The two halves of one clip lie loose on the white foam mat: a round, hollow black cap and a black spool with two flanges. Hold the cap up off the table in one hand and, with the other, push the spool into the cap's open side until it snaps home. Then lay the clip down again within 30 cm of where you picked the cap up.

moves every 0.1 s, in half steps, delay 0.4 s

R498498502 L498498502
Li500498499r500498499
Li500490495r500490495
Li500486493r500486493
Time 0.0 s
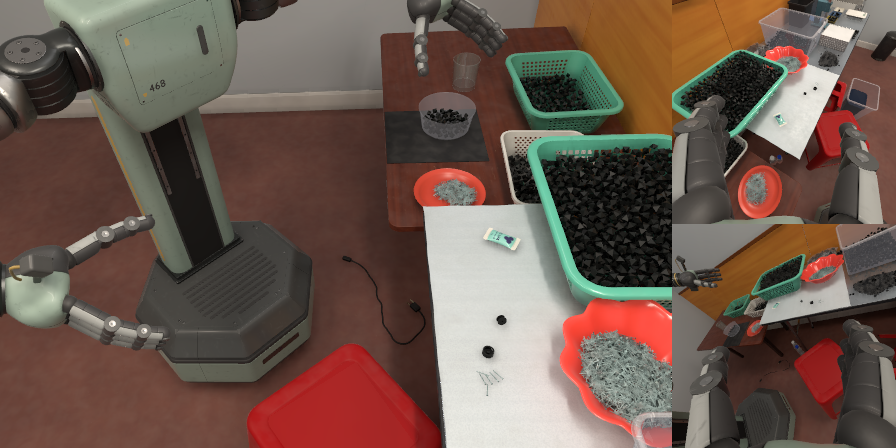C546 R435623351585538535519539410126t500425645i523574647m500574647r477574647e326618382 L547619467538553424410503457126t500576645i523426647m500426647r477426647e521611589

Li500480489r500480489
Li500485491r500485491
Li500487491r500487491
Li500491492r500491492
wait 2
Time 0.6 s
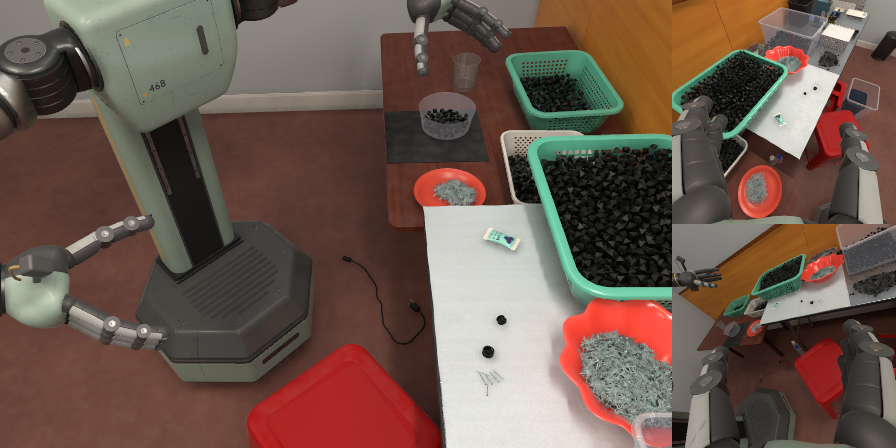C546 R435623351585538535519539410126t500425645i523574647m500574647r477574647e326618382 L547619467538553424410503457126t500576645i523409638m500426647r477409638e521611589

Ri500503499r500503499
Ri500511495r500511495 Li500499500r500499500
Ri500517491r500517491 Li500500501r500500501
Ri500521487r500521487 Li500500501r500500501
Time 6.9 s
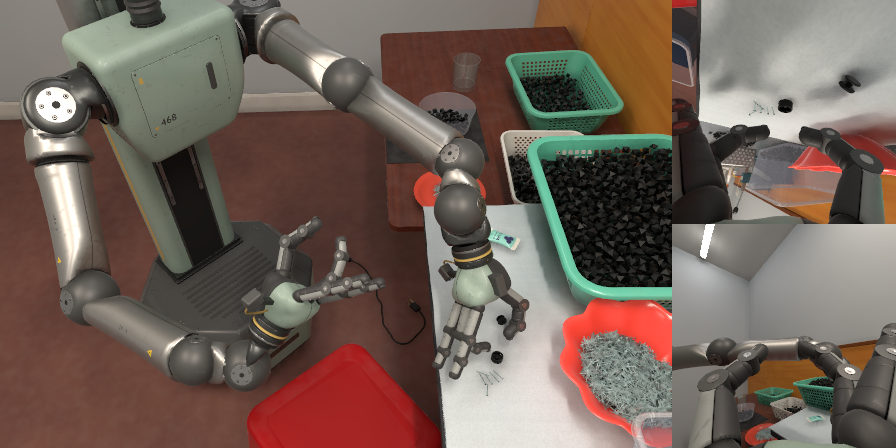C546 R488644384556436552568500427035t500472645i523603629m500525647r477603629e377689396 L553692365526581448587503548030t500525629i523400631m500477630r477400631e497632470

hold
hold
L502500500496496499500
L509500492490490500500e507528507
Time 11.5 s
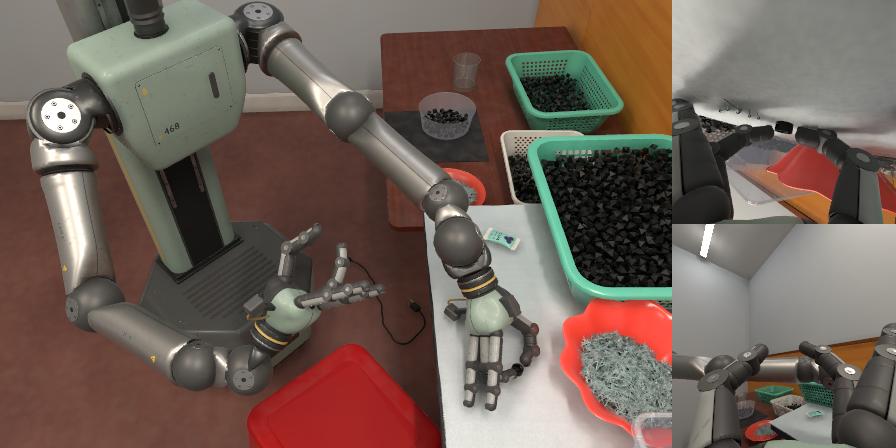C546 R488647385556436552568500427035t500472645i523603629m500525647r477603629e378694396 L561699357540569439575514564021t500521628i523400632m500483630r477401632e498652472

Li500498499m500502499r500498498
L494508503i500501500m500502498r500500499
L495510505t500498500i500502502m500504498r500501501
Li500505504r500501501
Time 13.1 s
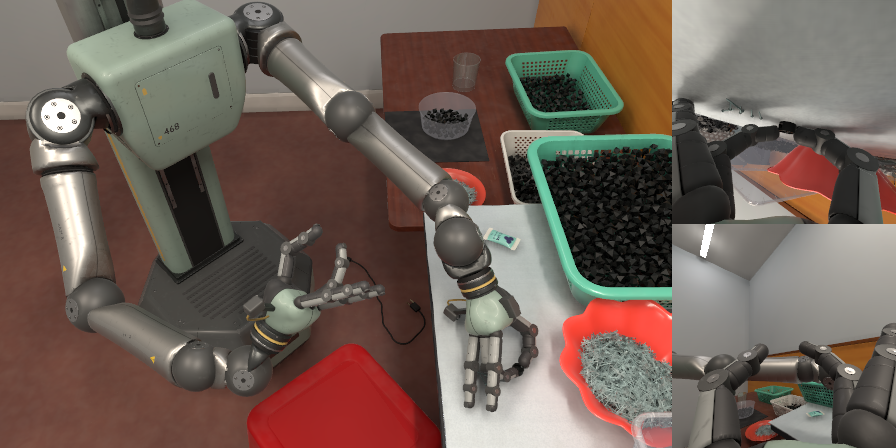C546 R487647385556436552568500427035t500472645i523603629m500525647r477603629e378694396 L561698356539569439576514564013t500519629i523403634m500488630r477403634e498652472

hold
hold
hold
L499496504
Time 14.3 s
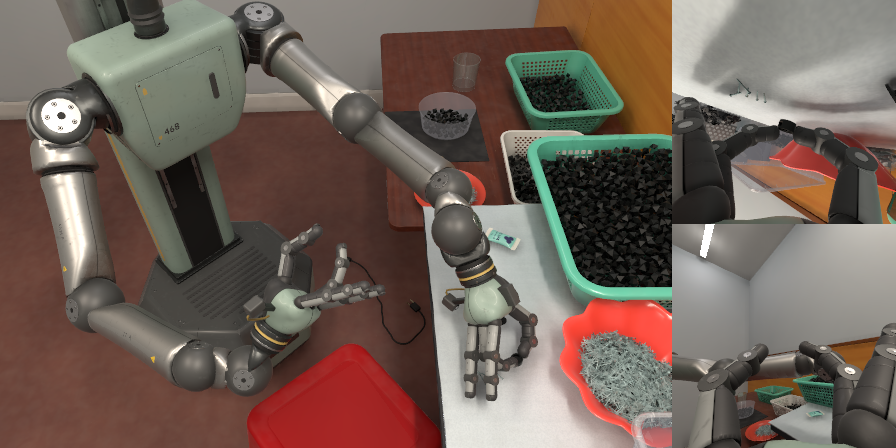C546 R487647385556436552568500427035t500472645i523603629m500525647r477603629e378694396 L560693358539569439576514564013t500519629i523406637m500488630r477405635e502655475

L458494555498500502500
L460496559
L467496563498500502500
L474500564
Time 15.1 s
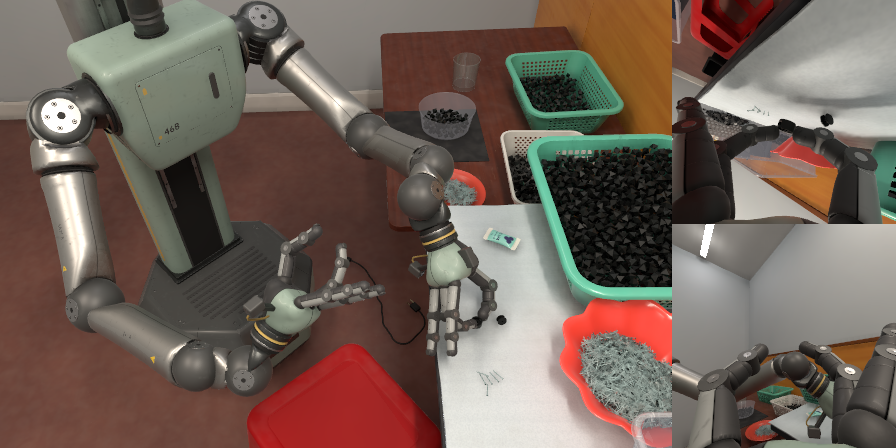C546 R488647385556436552568500427035t500472645i523603629m500525647r477603629e378694396 L546692379537568437575517563013t500518629i523406636m500487631r477409638e507681494

L496508509
hold
hold
hold
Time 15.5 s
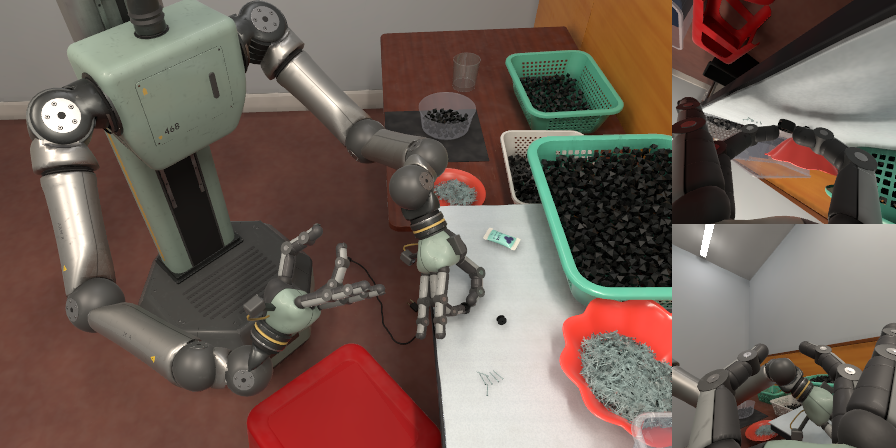C546 R488647385556436552568500427035t500472645i523603629m500525647r477603629e378694396 L544696386537568437575518563013t500518629i523406636m500487631r477409638e506688499

hold
hold
L499496504
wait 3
L498500500
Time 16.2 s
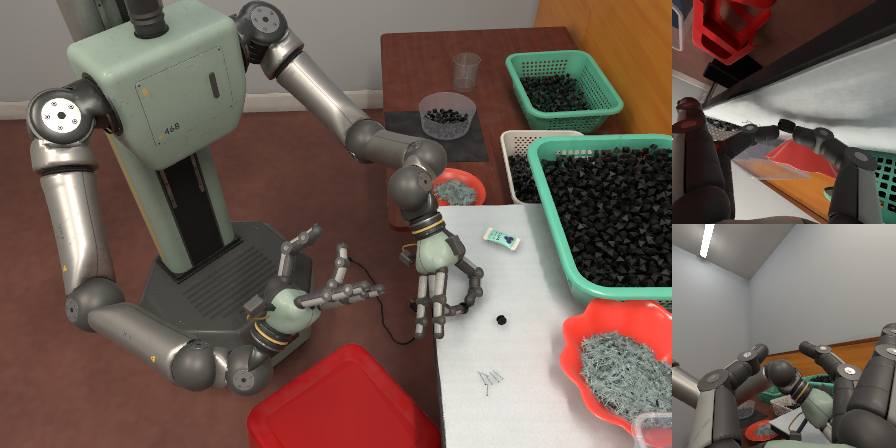C546 R488647385556436552568500427035t500472645i523603629m500525647r477603629e378694396 L544696386537568437575518563013t500518629i523406636m500487631r477409638e506688499

L498502500
L500504502
L501506504
L500506502
L498504502
L498504502
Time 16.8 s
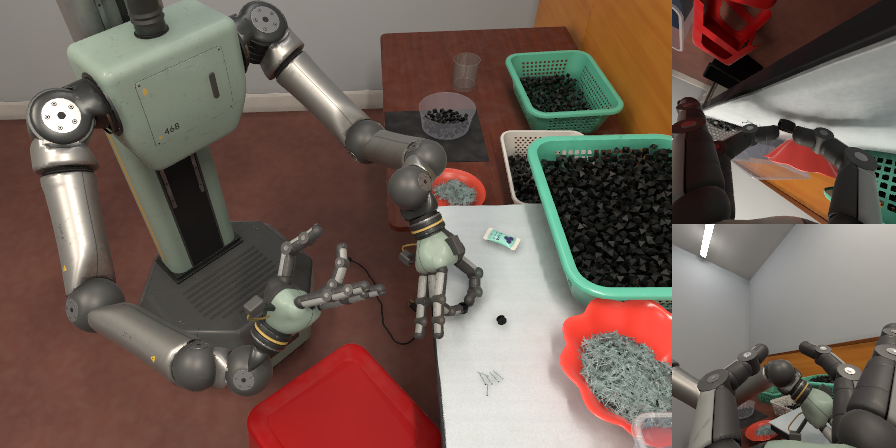C546 R488647385556436552568500427035t500472645i523603629m500525647r477603629e378694396 L544697386537568437575518563013t500518629i523406636m500487631r477409638e506688499

L498504502
L500498502
hold
hold
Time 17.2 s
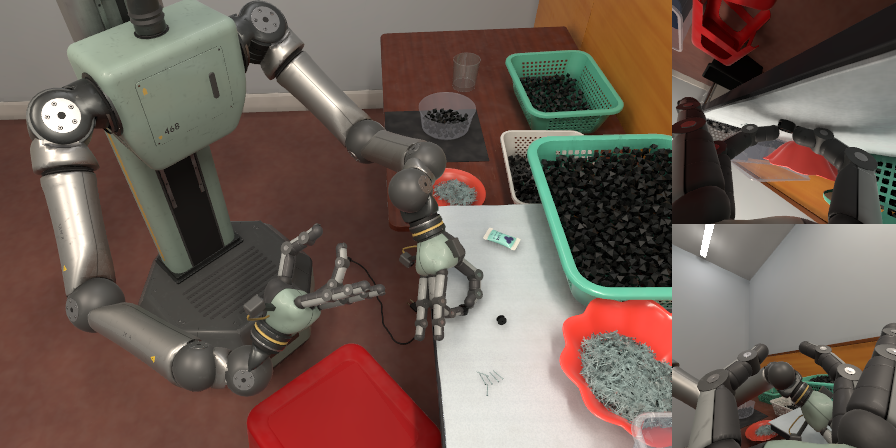C546 R488647385556436552568500427035t500472645i523603629m500525647r477603629e378694396 L544698386537568437575518563013t500518629i523406636m500487631r477409638e506689500

L498498502
hold
hold
Lt500498499m500503499
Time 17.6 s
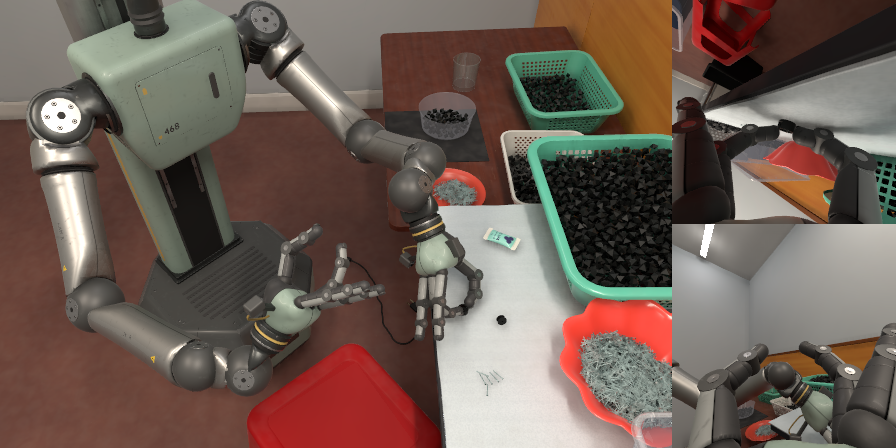C546 R488647385556436552568500427035t500472645i523603629m500525647r477603629e378694396 L544698386537568437575518563013t500518629i523406636m500487631r477409638e506688500

Lt500499500i500499500m500501500
Lt500501500m500499500
hold
Lt500502500i500500501m500499500
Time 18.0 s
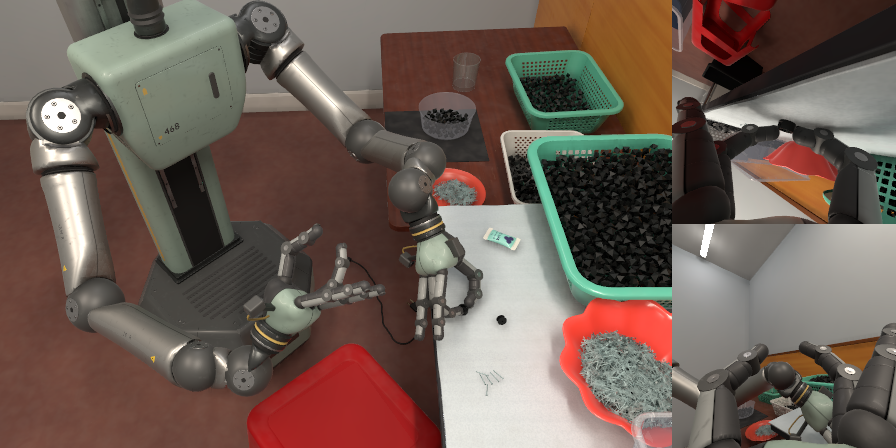C546 R488647385556436552568500427035t500472645i523603629m500525647r477603629e378694396 L544698386537568437575518563013t500518629i523406636m500488631r477409638e506688500

Li500499500m500498500
Lt500503500m500497500
Lt500506500i500498499m500492500r500497498
Lt500506500i500495496m500491500r500493495
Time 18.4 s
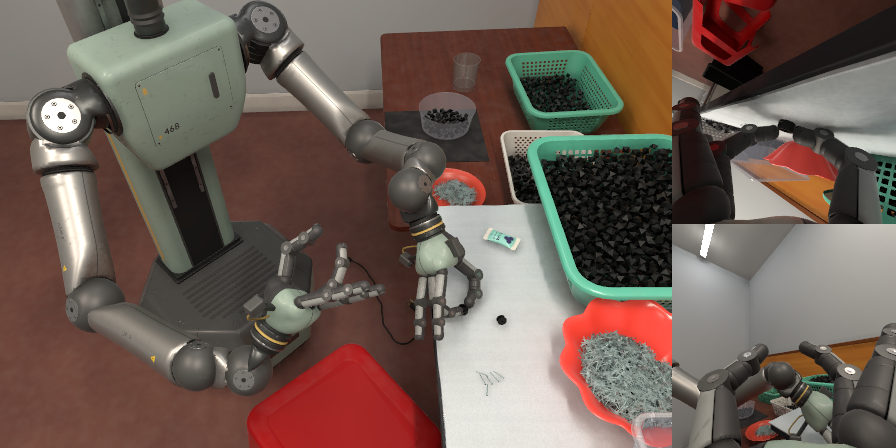C546 R488647385556436552568500427035t500472645i523603629m500525647r477603629e378694396 L544698386537568437575518563015t500519629i523406636m500487631r477409638e506688500

Lt500504500i500494495m500493500r500491493
Lr500492494
Li500496496
L500498502502500500500r500497497
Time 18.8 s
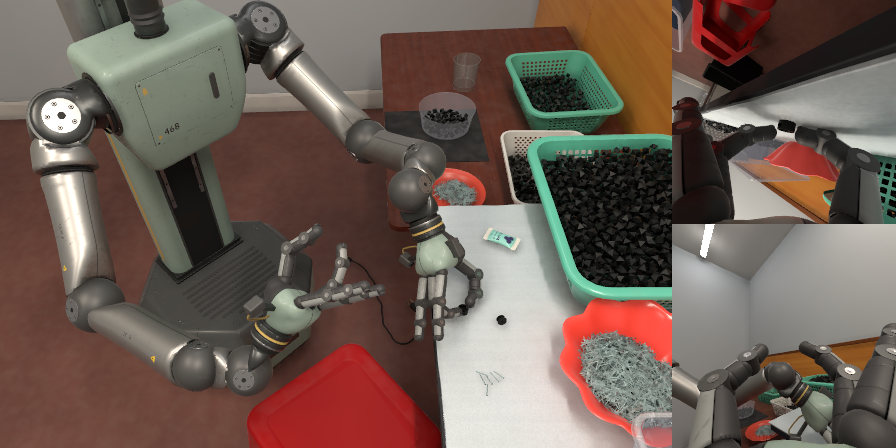C546 R488647385556436552568500427035t500472645i523603629m500525647r477603629e378694396 L544698386537568437575518563023t500523629i523404635m500482631r477408637e506688500

L500496502511504504500i500498498r500498498
L500496502522508508500r500497497
L498496500528510509500i500497498
L498498500531512510500t500499500i500496496
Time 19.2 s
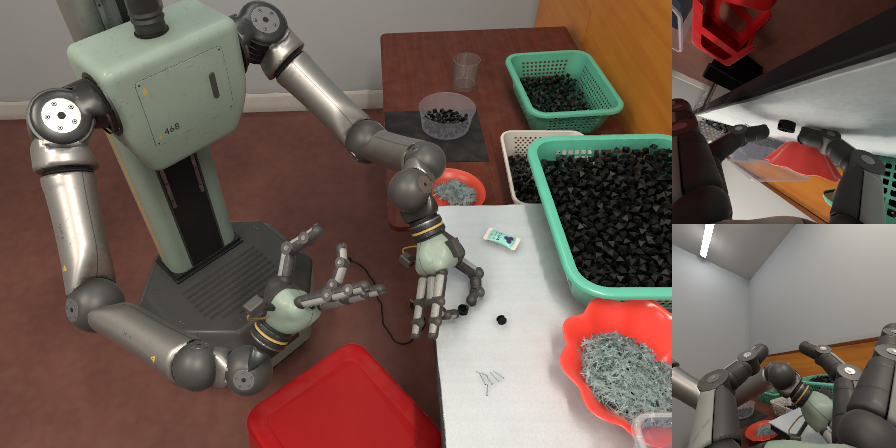C546 R488647385556436552568500427035t500472645i523603629m500525647r477603629e378694396 L544698386537568437575517563031t500525629i523400631m500477631r477399631e506688500

L498498500533512512500i500497497
L498498500533512512500
L496498501533512512500
L496498503531512512500
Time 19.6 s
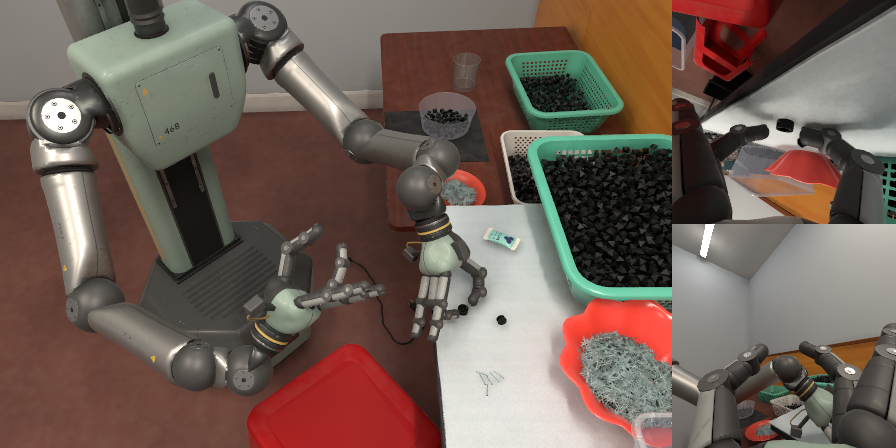C546 R488647385556436552568500427035t500472645i523603629m500525647r477603629e378694396 L544698386530580447579511561031t500526629i523400631m500477631r477400632e504677488

L497498505526510509500
L499500504520506506500
L499500504513504504500
hold
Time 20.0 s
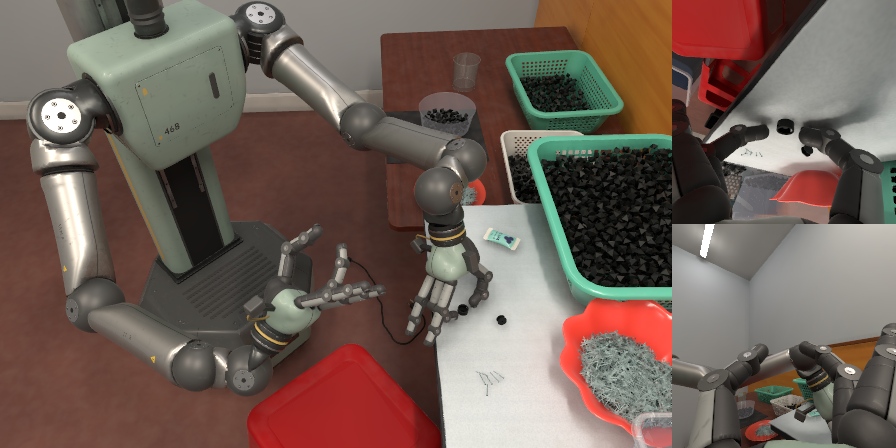C546 R488647385556436552568500427035t500472645i523603629m500525647r477603629e378694396 L544699386518592466584504555030t500525629i523397629m500477631r477400632e504654477

hold
hold
hold
hold
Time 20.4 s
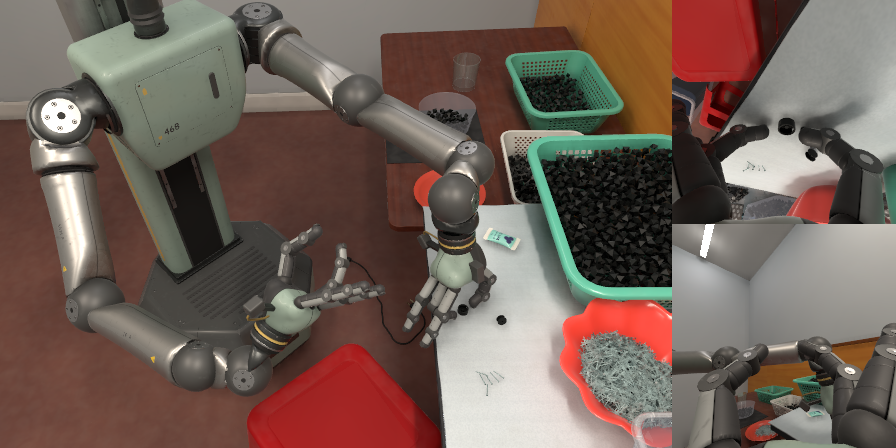C546 R487647385556436552568500427035t500472645i523603629m500525647r477603629e378694396 L543699387513597478586500551030t500525629i523397629m500477631r477400632e502642474

L497500507
L495500507
hold
hold
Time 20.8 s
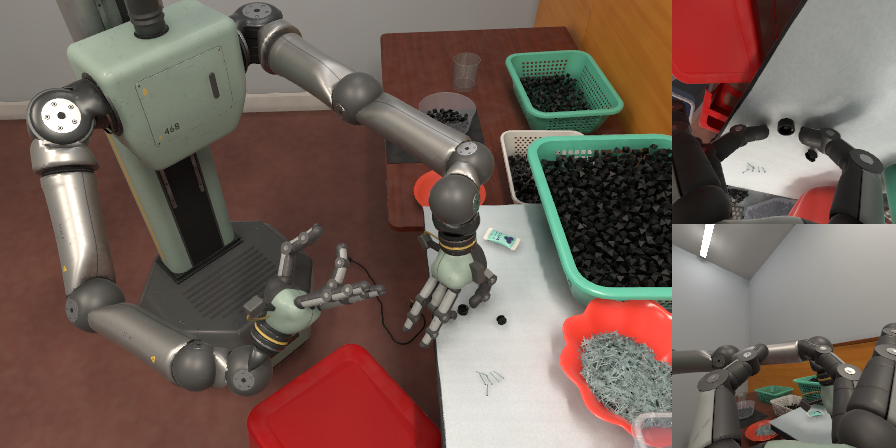C546 R488647385556436552568500427035t500472645i523603629m500525647r477603629e378694396 L544699387513597478586500551030t500525629i523397629m500477631r477400632e502642474

hold
L499500506
L499504506
L497506507
L497506505
L499508504
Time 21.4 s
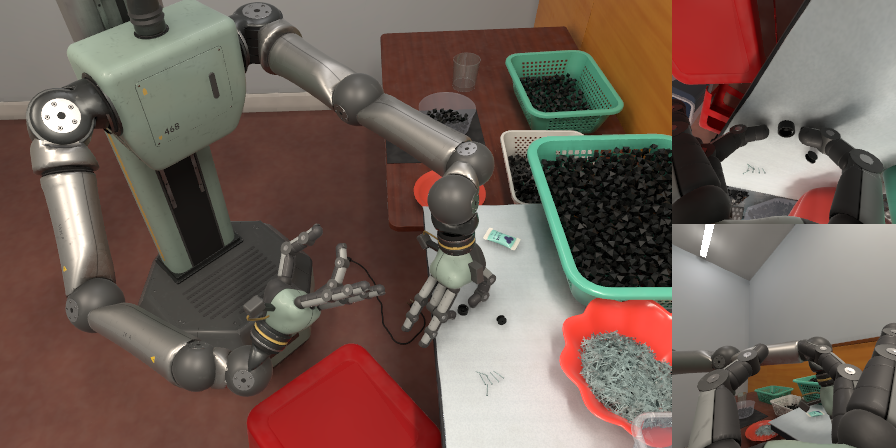C546 R488647385556436552568500427035t500472645i523603629m500525647r477603629e378694396 L543699387513597478586500551030t500525629i523397629m500477631r477400632e502643474

Lm500501501r500497497
Lt500496501m500504501
hold
Lm500504501
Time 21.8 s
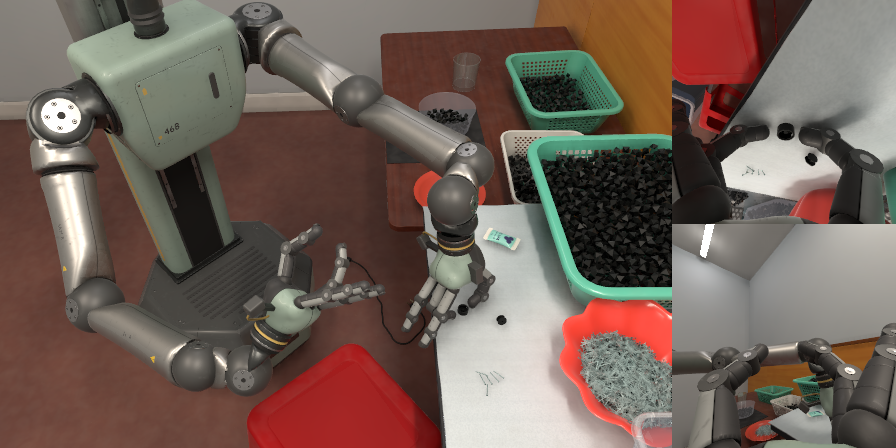C546 R487647385556436552568500427035t500472645i523603629m500525647r477603629e378694396 L543700387513597478586500551030t500525629i523397629m500477630r477400632e502644474

Lt500497501m500504501r500497497
L497508505m500504501
Lt500497500m500504500
Lt500497500m500505500
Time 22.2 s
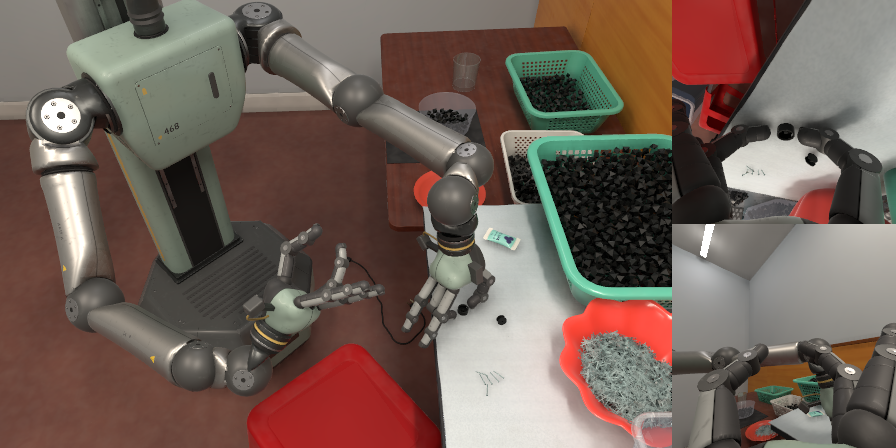C546 R487647385556436552568500427035t500472645i523603629m500525647r477603629e378694396 L543700387513597478586500551025t500522629i523397629m500480630r477400632e502644474

hold
L499506504t500497501m500504501
Lt500501500i500501501m500501500r500497497
Lt500501500i500505504m500501499r500499499
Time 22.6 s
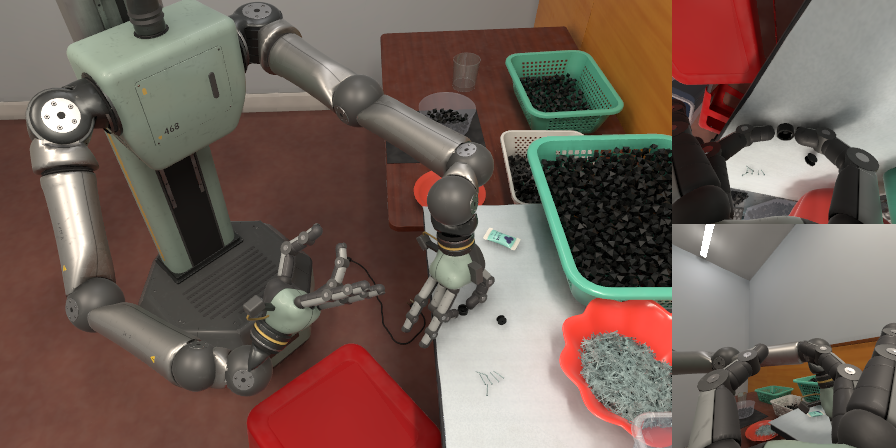C546 R487647385556436552568500427035t500472645i523603629m500525647r477603629e378694396 L543700387513597478586500551019t500520628i523397629m500484630r477401632e502644474

L497508505t500499500i500506505m500503499r500501501
Li500506505r500501501
Li500505504
Li500506504r500501500
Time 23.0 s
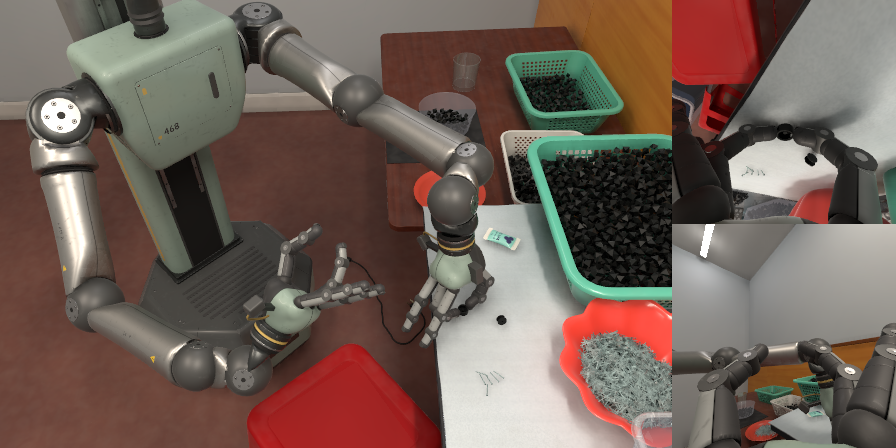C546 R487647385556436552568500427035t500472645i523603629m500525647r477603629e378694396 L543700387513597478586500551016t500519628i523397629m500485630r477401632e502644474

hold
L499506504
L499500504i500502501r500505503
L497494505
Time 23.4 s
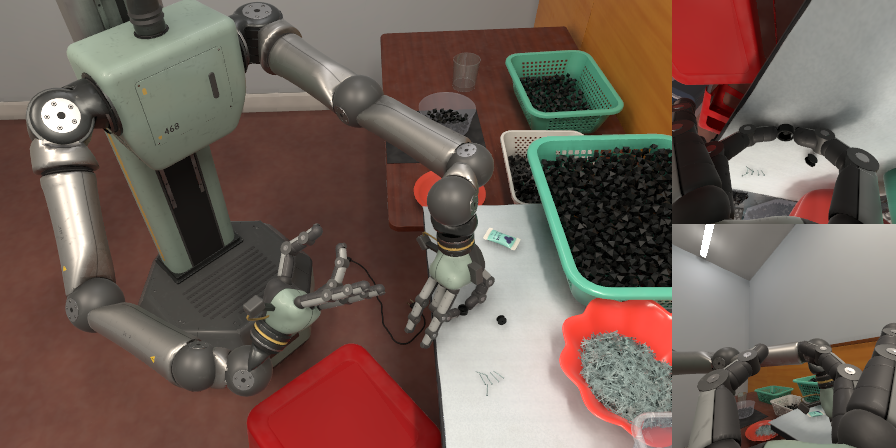C546 R487647385556436552568500427035t500472645i523603629m500525647r477603629e378694396 L543700387513597478586500551016t500519628i523405635m500486630r477403634e502644474

L497484505
L499474504498498500500
L500468502491492498500
L502468502483486495500
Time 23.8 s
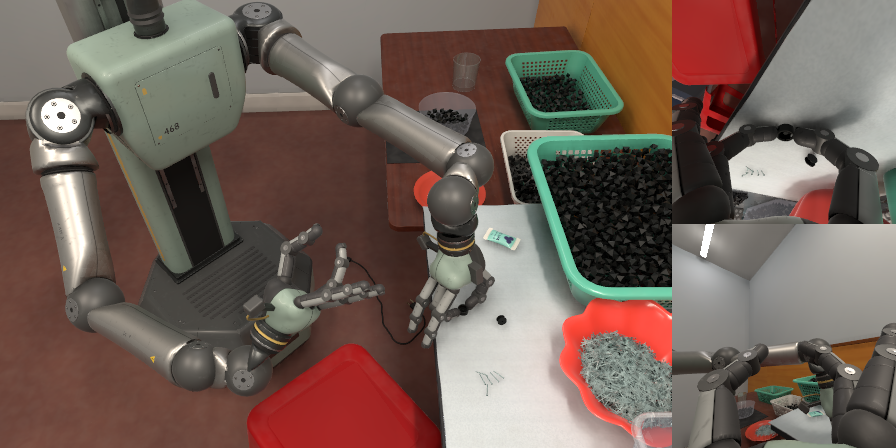C546 R487647385556436552568500427035t500472645i523603629m500525647r477603629e378694396 L543700387513597478586500551015t500519628i523409638m500486630r477406636e502644474

L505462503472478493500
L505452503466472492500
L501444504460472491500
L496436503456474492500e488596521
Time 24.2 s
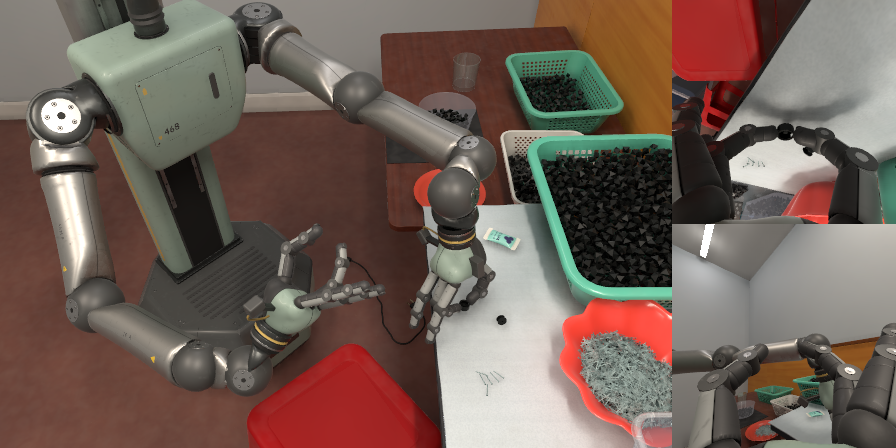C546 R487647385556436552568500427035t500472645i523603629m500525647r477603629e378694396 L544695387515595474584501554016t500519629i523410638m500486630r477409638e503645475

L495434505454476495500t500497499m500503499e475600519
L493430505452478495500e474594523
R505498503498498502500 L487424507451484497500e486578533
R511498506496498503500 L481420508449490500500
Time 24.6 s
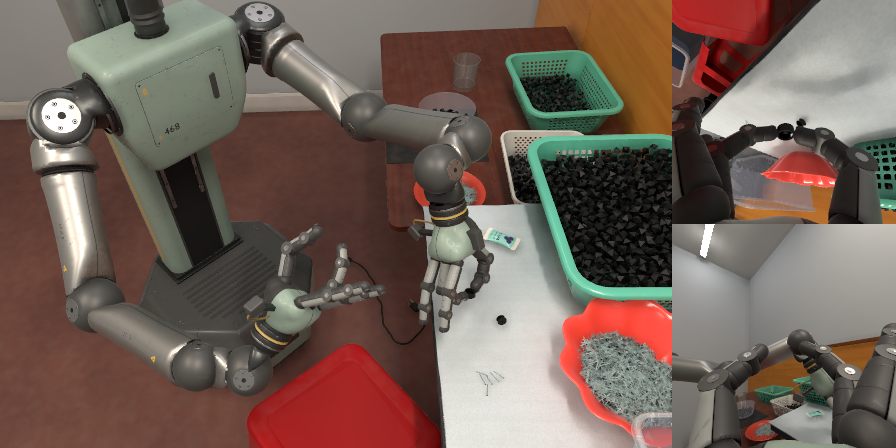C546 R488647385556436552568500427035t500472645i523603629m500525647r477603629e378694396 L545686387526586457574512567016t500519629i523410638m500486630r477409638e505659480

R518498509494496503500 L473416509450498504500
R525498512493494505500 L463414509451506508500
R528496509493492507500 L455412511456516515500e490512502
R528498509493492507500 L450414514463524521500e502486489
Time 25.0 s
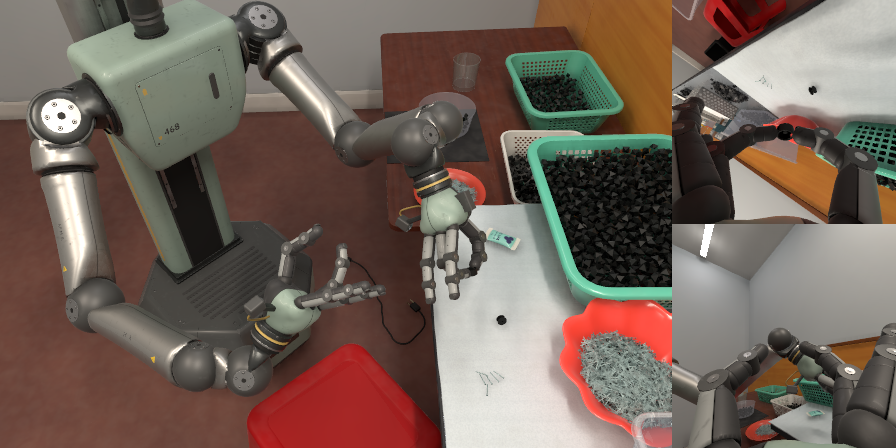C546 R488647385556437553569500427035t500472645i523603629m500525647r477603629e379693395 L543668387537563432562538568015t500518629i523410638m500486630r477409638e500682486

R529498511491494508500 L444418515475528527500e547454511
R529496511491494508500 L440430516486534533500e593428549
R525496512493494507500 L443458519501534536500e603418572
R522498510495494505500 L445484523512532539500e584420567
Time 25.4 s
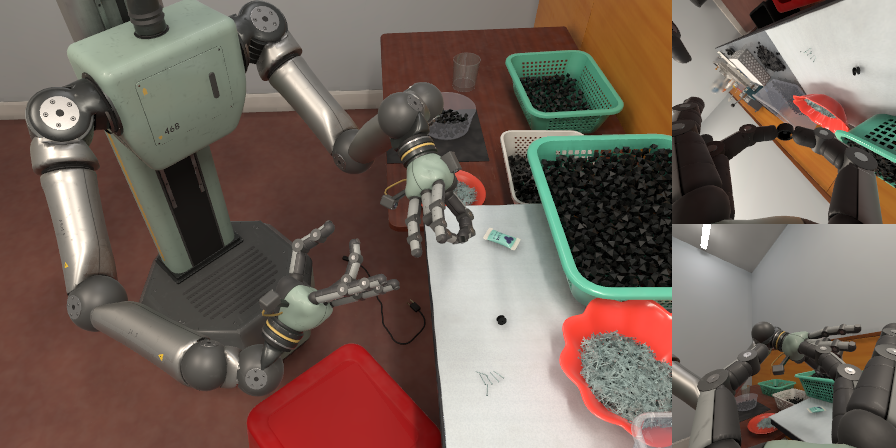C546 R493647386556441558572499430035t500472645i523603629m500525647r477603629e382688392 L536652388530542414561561551015t500518629i523410638m500486630r477409638e498686488

R516498507497496505500 L447500522520530541500e564422555
R509498504496498503500 L449510522524528540500e547426542
R505498503 L454514513523522534500e528440521
L460518504519516527500e513460506
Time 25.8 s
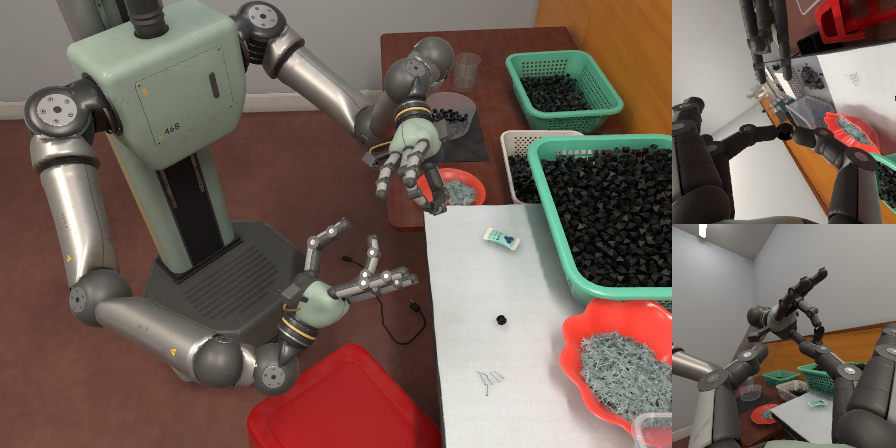C546 R500647388556448564575500434035t500472645i523603629m500525647r477603629e389679389 L521638392497536407552580530015t500518629i523410638m500486630r477409638e518669500

L468520492513510516500e506474499
L477514486505504505500e504484501
L486508490e502494502
hold
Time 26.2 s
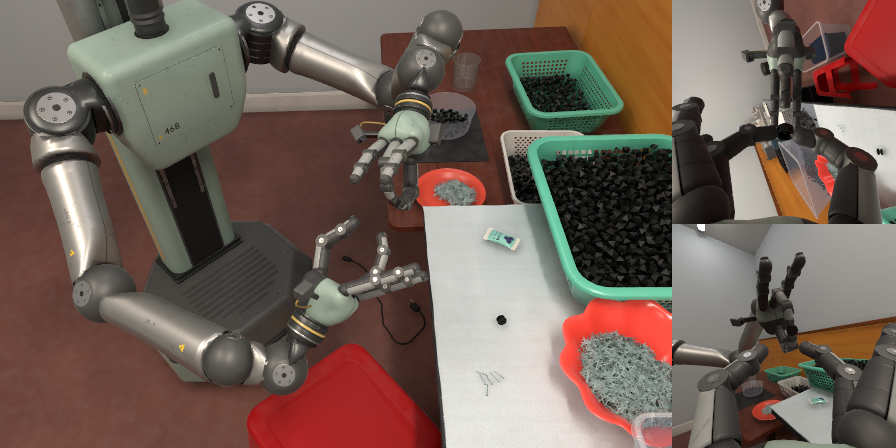C546 R502647389556450566576500435035t500472645i523603629m500525647r477603629e391677388 L510641396470546417535587536015t500518629i523410638m500486630r477409638e524657506

hold
hold
hold
hold
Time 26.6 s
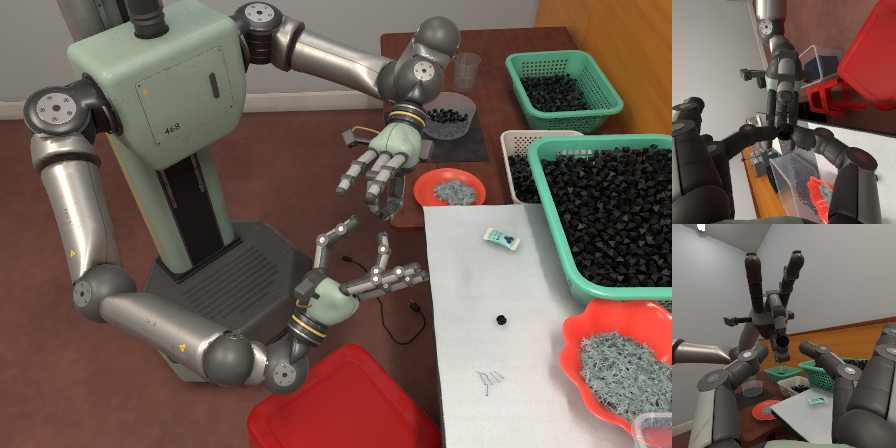C546 R502647389556450566576500435035t500472645i523603629m500525647r477603629e391677388 L506644394465548420532587538015t500518629i523410638m500486630r477409638e525656506

L500498500
L500498498
hold
R496498501
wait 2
L491500496
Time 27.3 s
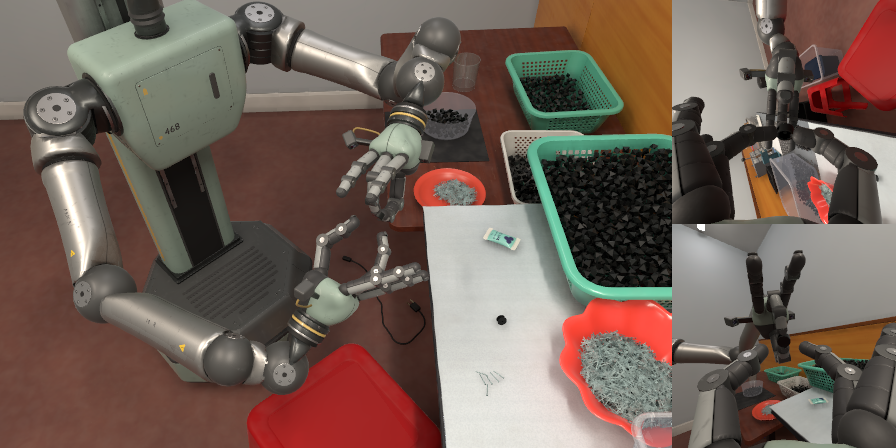C546 R502647389556450566576500435035t500472645i523603629m500525647r477603629e391677388 L506644393465548420532587538015t500518629i523410638m500486630r477409638e525656506

L484504489e499496496
L481508485e500496498
R498498502 L485508487e500496498
L488506488e500496498
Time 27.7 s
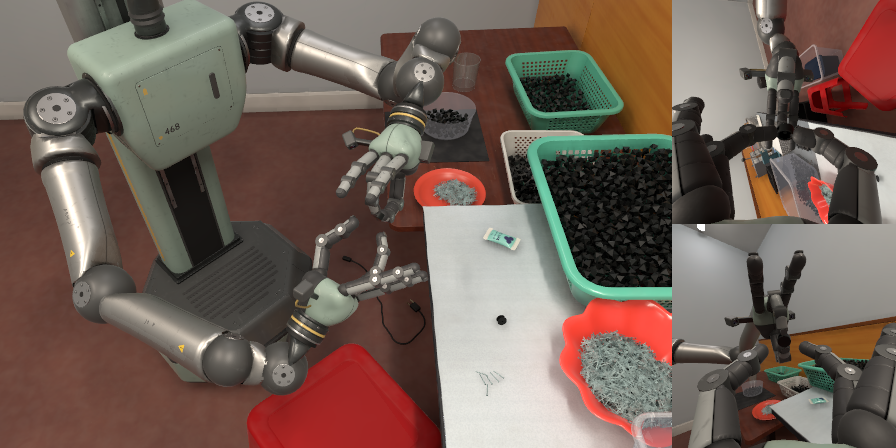C546 R502647389556450566576500435035t500472645i523603629m500525647r477603629e390677388 L506644393465548420532587538015t500518629i523410638m500486630r477409638e525656505

L492504491e502492502
hold
hold
hold
